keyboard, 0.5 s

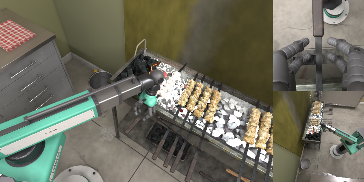R 50 905 521, -25 91 -33, -79 0 61, 36, tips 19 -26 147, 18 25 147, -18 26 147, -18 -25 147. Camera 1785, 2 80 60, 100 -2 0

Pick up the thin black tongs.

> r14
